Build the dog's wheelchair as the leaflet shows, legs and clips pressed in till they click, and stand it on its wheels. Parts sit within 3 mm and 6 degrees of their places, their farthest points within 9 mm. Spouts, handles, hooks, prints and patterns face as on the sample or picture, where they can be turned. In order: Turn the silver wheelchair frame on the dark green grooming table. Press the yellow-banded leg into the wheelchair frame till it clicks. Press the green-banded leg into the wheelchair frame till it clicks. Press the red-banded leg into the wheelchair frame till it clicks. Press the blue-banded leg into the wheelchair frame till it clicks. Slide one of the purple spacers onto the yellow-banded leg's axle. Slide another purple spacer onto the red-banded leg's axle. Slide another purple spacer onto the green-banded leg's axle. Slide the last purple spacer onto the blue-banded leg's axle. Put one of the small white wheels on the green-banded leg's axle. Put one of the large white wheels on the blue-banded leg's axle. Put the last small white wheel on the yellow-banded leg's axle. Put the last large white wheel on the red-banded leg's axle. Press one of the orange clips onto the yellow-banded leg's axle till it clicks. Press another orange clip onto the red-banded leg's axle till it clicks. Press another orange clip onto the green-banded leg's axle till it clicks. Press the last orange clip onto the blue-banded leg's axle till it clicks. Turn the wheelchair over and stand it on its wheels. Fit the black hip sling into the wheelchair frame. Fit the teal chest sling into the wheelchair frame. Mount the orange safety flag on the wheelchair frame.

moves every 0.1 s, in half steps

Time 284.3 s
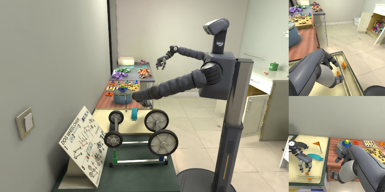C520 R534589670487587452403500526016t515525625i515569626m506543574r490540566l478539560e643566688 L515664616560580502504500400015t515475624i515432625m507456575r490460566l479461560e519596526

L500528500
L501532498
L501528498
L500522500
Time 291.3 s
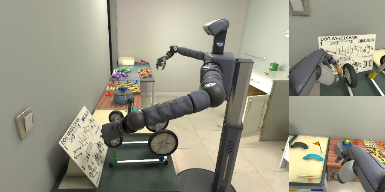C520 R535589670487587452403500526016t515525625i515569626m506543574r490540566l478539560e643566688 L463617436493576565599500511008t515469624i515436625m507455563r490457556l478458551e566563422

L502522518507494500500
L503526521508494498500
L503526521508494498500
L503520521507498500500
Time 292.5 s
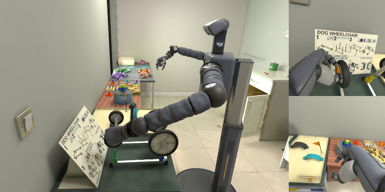C520 R535589670487587452403500526016t515525625i515569626m506543574r490540566l478539560e643566688 L463625444485571569598499521008t513468624i515436625m507455563r490457556l478458551e567563422

L496502502496512499500
L496502502496518499500
L496504502496518499500
L494504501496518499500
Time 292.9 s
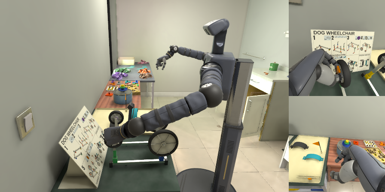C520 R534589670487587452403500526016t515525625i515569626m506543574r490540566l478539560e643566688 L463626445494573568599499510008t515469624i515436625m507455563r490457556l478458551e563564423

L496502502496516499500
L499502502494502498500
L502502501493488500500
hold
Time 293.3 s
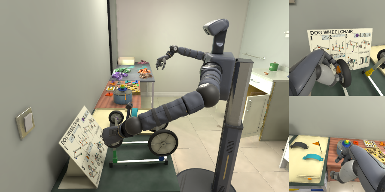C520 R534589670487587452403500526016t515525625i515569626m506543574r490540566l478539560e643566688 L462627445496576565600499508008t516469624i515436625m507455563r490457556l478458551e562564423

L503500499499496502500
L500500500500498500500
hold
L500500500
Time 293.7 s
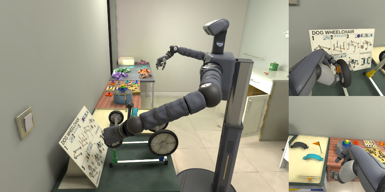C520 R534589670487587452403500526016t515525625i515569626m506543574r490540566l478539560e643566688 L462627445494576565600499510008t516469624i515436625m507455563r490457556l478458551e563564423

Lt502478492i504521493
L502506501499502502500t503469486i506529487
L502512501499502504500t503468485i505530486
L500512500t504467485i506532485
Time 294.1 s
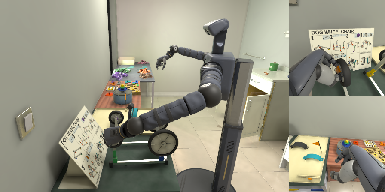C520 R535589670487587452403500526016t515525625i515569626m506543574r490540566l478539560e643566688 L463628445494576565600501509007t516468624i515436625m507455563r490457556l478458551e563564423

L500514500t503468485
L500518500
L500522500
hold
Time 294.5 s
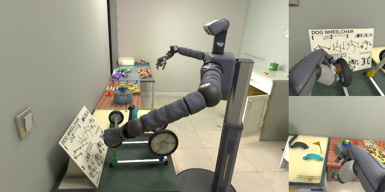C520 R535589670487587452403500526016t515525625i515569626m506543574r490540566l478539560e643566688 L463629445492576565600502509007t517467624i515436625m507455562r490457556l478458551e562564423

hold
hold
L500510500
L500502500
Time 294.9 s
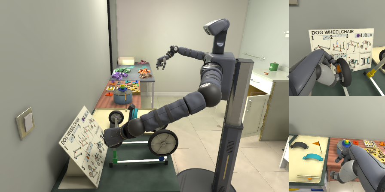C520 R535589670487587452403500526016t515525625i515569626m506543574r490540566l478539560e643566688 L463628445493576565600502509007t517467624i515436625m507455562r490457556l478458551e562564423

L500496500
L500490500
L500490500
hold
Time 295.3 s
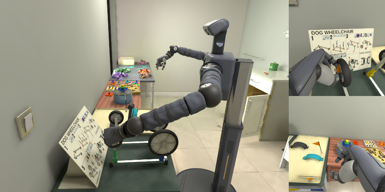C520 R534589670487587452403500526016t515525625i515569626m506543574r490540566l478539560e643566688 L463628445494576564600501509007t516468624i515437625m507455562r490457556l478458551e563564423

hold
hold
hold
L499498497
L501500498t501475490i504525490
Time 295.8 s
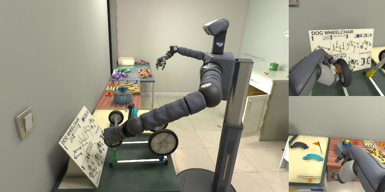C520 R534589670487587452403500526016t515525625i515569626m506543574r490540566l478539560e643566688 L462627445493576565600501509007t516468624i515437625m507455562r490457556l478458551e563564423

L500500500t500491498i501509498
L500500500500502500500t500501500i500499500
Lt501502500i500498500
L503498499t501503500i500497500
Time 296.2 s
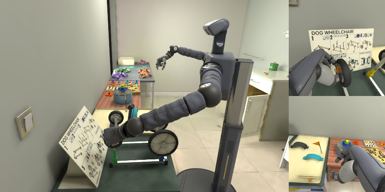C520 R534589670487587452403500526016t515525625i515569626m506543574r490540566l478539560e643566688 L462628445494576565600501509011t515470624i515434625m507455562r490457556l478458551e563564423

L503494492t500503500i500497500
L504490481t500503500
L504482469
L504474466500504500500t500502500i500501500m500501505r500502503l500501504
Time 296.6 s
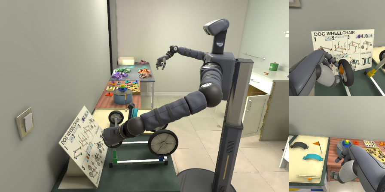C520 R535589670487587452403500526016t515525625i515569626m506543574r490540566l478539560e643566688 L463625441494576565600501508015t515473624i515431625m507455562r490457556l478458551e564564423

L498462489498510499500i500501500m500501506r500503504l500501503
L494450520498518499500m499500506r500502506l501502506
L492440550497526498500m499500503l500500503
L492436572497532498500m500500502r500500502l500500503
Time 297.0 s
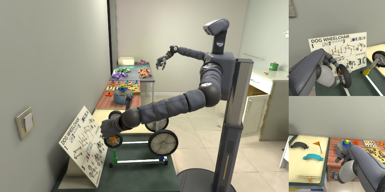C520 R535589670487587452403500526016t515525625i515569626m506543574r490540566l478539560e643566688 L462615444503577564600500495015t515474624i515432625m506456569r490460562l478460556e561563423

L495442586497534498500m500500502r500500502l500500502
L500450592498532499500m500500502r500500502
L505464595499530502500m500500502r500500502
L510478599499528502500m500500502r500500502l501500501
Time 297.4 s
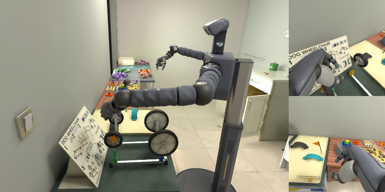C520 R534589670487587452403500526016t515525625i515569626m506543574r490540566l478539560e643566688 L463604464518578559596500471015t515474624i515432625m506456571r490460564l478460558e555563426

L513492601499526502500m500500502r500500502e475494512
L517504603501524503500i500499500m500500502e478494511
L521516601502524504500m500500502l500501501e479498510
L522522600502522504500e477500513
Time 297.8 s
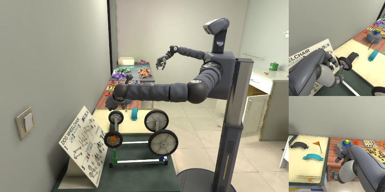C520 R535589670487587452403500526016t515525625i515569626m506543574r490540566l478539560e643565688 L467604487528579555588501453016t515474624i515431625m507457573r490460566l479461559e550562428

Re501506503 L521528597502518504500e471502514
L524534596501518503500i500501500e472502517
L524534596501518503500e466502518
L524534589501516503500
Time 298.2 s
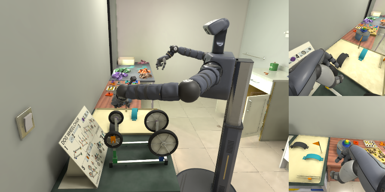C520 R535589670487587452403500526016t515525625i515569626m506543574r490540566l478539560e643566688 L472611508534579551580504441016t515474624i515431625m507457574r490460566l479461560e543562433

L514520553501510503500
hold
hold
hold
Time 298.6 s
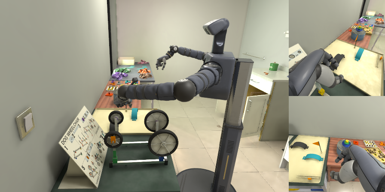C520 R535589670487587452403500526016t515525625i515569626m506543574r490540566l478539560e643566688 L474614515535580549577505437015t515474624i515432625m507457574r490460566l479461560e541563434

L500500500
hold
L506508523500504500500
L517524560501510503500
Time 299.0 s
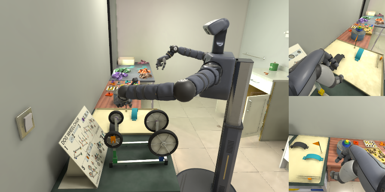C520 R535589670487587452403500526016t515525625i515569626m506543574r490540566l478539560e643566688 L474615517536580549577505436015t515474624i515432625m507457574r490460566l479461560e540563435

L525534587501516503500
L528538597499518502500
L528536597499518502500e451508547
L529534595500520500500e448506554
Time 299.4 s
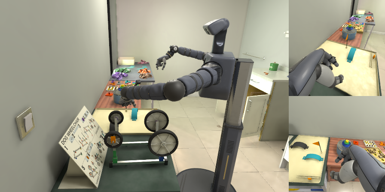C520 R534589670487587452403500526016t515525625i515569626m506543574r490540566l478539560e643566688 L480623537541580543568506426015t515474624i515432625m507457574r490460566l479461560e530566444

L531532594500520500500
L532532595500520500500
L534532596498520499500
L535532594498520499500
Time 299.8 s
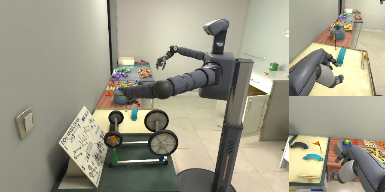C520 R535589670487587452403500526016t515525625i515569626m506543574r490540566l478539560e643566688 L488630558548580536555505416015t515474624i515432625m507457574r490460566l479461560e519569458

L535532594498520499500e461514578
L538534594498520499500e465514583
L539532592498520499500e472522583
L541536589499520497500e478532589
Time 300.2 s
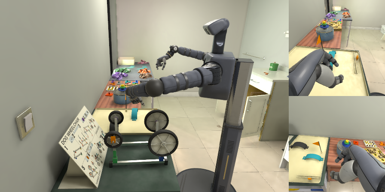C520 R535589670487587452403500526016t515525625i515569626m506543574r490540566l478539560e643566688 L496638579554580526541503409015t515474624i515432625m507457574r490460566l479461560e511574477

L542538587499520497500e484532591
L545540586498518499500
L546542585498516499500
L547544583499516497500
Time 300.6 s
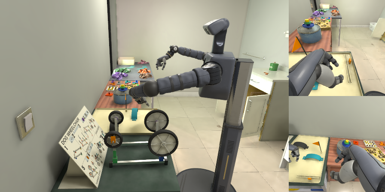C520 R535589670487587452403500526016t515525625i515569626m506543574r490540566l478539560e643566688 L506646598559579517527501404015t515474624i515432625m507457574r490460566l479461560e509582497

L550546580499516497500e512536593
L551546578500514500500e517530592
L550546575500514500500
L552548572498514499500
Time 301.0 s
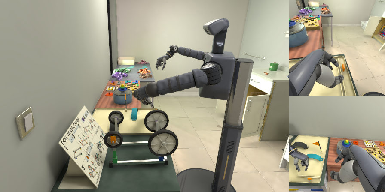C520 R534589670487587452403500526016t515525625i515569626m506543574r490540566l478539560e643566688 L517657615562578509515500401015t515474624i515432625m507457574r490460566l479461560e514590518

L543540561500510500500
L530528542500506500500e534534550
L515516520500504500500e521522526
L505506506
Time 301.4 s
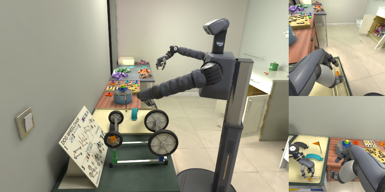C520 R535589670487587452403500526016t515525625i515569626m506543574r490540566l478539560e643566688 L525664625563578505508499400015t515474624i515432625m507457574r490460566l479461560e521597531

hold
hold
hold
L501510498
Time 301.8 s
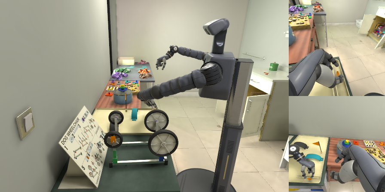C520 R535589670487587452403500526016t515525625i515569626m506543574r490540566l478539560e643566688 L525664625563578505509500400015t515474624i515432625m507457574r490460566l479461560e521597531

L501520498
L501528498
L498530499
L500528500
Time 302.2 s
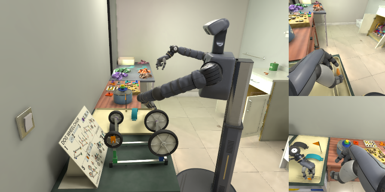C520 R535589670487587452403500526016t515525625i515569626m506543574r490540566l478539560e643566688 L525670625563578505509500400015t515474624i515432625m507457574r490460566l479461560e524601533

L500522500
L500518500
L498516499t500497500i500504500
Lt500496500
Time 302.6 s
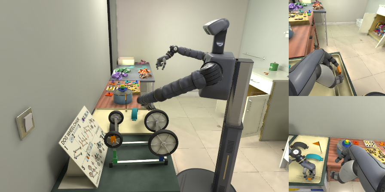C520 R535589670487587452403500526016t515525625i515569626m506543574r490540566l478539560e643566688 L524674625563578505509500400015t515474624i515432625m507457574r490460566l479461560e527604535

Li500505500
Lt500497500i500505500
Lt500501500i500501500
Lt500493498i501507498m500500499r500500499l500500499
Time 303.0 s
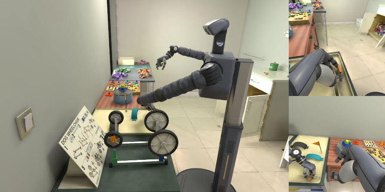C520 R535589670487587452403500526016t515525625i515569626m506543574r490540566l478539560e643566688 L525674625563578505509500400011t515472624i515436626m507457574r490460566l479461560e527604535

Lt501485496i502514495m500500497r500500497l501500497
L500494500t502480493i503518493
L500486500t502481494m500500497r500500497l501499497
L501474498t502481494i503518494m500500497r500500497l501499497
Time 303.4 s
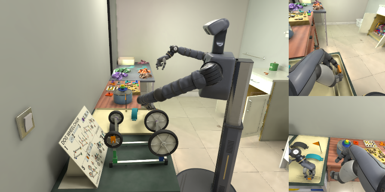C520 R535589670487587452403500526016t515525625i515569626m506543574r490540566l478539560e643566688 L525673625563578505509500400008t515470624i515437625m507456571r490460563l479461557e526603535

L501464498m500500497r500500497
L500458500m500500497r500500497l500500498
L500460500
L500470500m500500497r500499497l500500498
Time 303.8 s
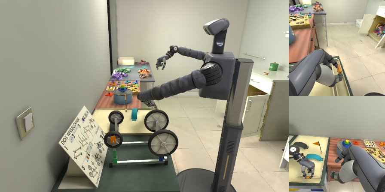C520 R535589670487587452403500526016t515525625i515569626m506543574r490540566l478539560e643566688 L525664625562578505509500400008t515470624i515438625m507456567r490460560l479460554e521599530

L500482500
L498490499m500500497l500499498
Lr499499498
hold
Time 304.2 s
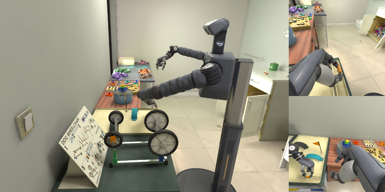C520 R535589670487587452403500526016t515525625i515569626m506543574r490540566l478539560e643566688 L525662625563578505509500400008t515470624i515438625m507456564r490459557l479459552e520597529

Lm500499498r499499499l500499499
L502496501
L502470501
L500438500r500499499
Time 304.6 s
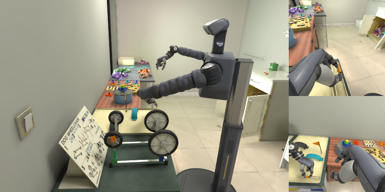C520 R535589670487587452403500526016t515525625i515569626m506543574r490540566l478539560e643566688 L525657625563578505509500400009t515470624i515438625m507455562r490458556l478459551e519596528

L498416499
L499406497
L499402497e475440480
L500400500e479438485
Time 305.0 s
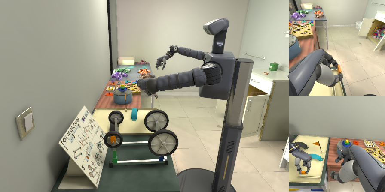C520 R534589670487587452403500526016t515525625i515569626m506543574r490540566l478539560e643566688 L524636625562578506509500400009t515470624i515438625m507455562r490457556l478458551e513584523

L502402501e483440486
L501402498e485442490
L500400500e490444490
L500402500e493448493
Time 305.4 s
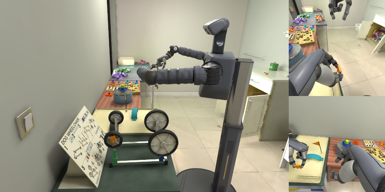C520 R535589670487587452403500526016t515525625i515569626m506543574r490540566l478539560e643565688 L525614625562578505509500400009t515470624i515438625m507455562r490457556l478458551e510571521

L500414500e495448497
L500430500
L500460500
L500486500
